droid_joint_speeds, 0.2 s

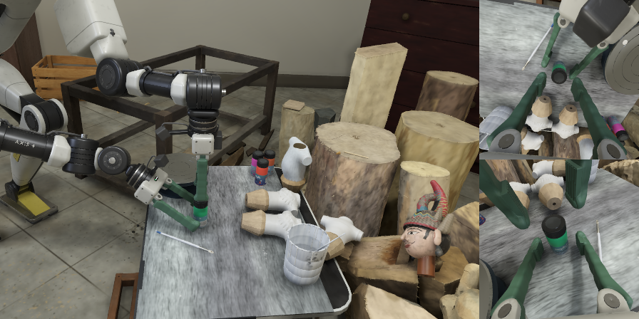R joints 79 -14 -69 48 19 -27 34, 767 197 30, 76 40 -52, 47 -88 0, 66. L joints 88 -10 12 64 -52 -110 -90, 775 201 117, 0 0 -100, -69 72 0, 51. Torso joints 19. Camera 1297 -396 646, -50 72 -49, 79 60 8

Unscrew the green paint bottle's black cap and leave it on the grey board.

[0.11, -0.17, 0.06, -0.40, -0.07, 0.20, 0.07, 0.47, -0.04, 0.13, -0.18, -0.17, 0.02, 0.27, 0.08, 0.61, 0.000]
